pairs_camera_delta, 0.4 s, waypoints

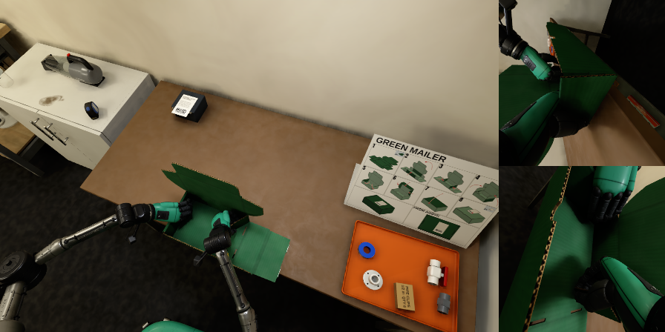R -66 232 1032, 49 31 81, -56 -61 57, 0, tips 13 35 124, 20 50 123, 4 49 125, -12 49 121, -28 51 109. L -262 158 1075, 22 -24 95, -95 -29 15, 6, tips 20 -50 124, 21 -70 124, 4 -71 125, -13 -72 122, -27 -74 109. Base. Camera 1027, -7 -48 -87

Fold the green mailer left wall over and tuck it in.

R: position x=+3 y=+9 z=+12 rotation rx=-1.4 ry=+0.1 rz=+0.1 thumb thumb_x=+3 thumb_y=+14 thumb_z=-4 index index_x=+0 index_y=-1 index_z=+0 middle middle_x=+0 middle_y=-2 middle_z=-1 ring ring_x=+0 ring_y=+0 ring_z=+0 little little_x=+0 little_y=+0 little_z=+0 | L: position x=+3 y=+7 z=+14 rotation rx=+2.9 ry=+1.3 rz=+0.6 grip=+2 thumb thumb_x=+0 thumb_y=+1 thumb_z=+0 index index_x=+0 index_y=-1 index_z=+0 middle middle_x=+0 middle_y=-1 middle_z=+0 ring ring_x=+0 ring_y=-1 ring_z=+0 little little_x=+0 little_y=+0 little_z=+0 | base forward=+0 left=+0 turn_left=+0.0
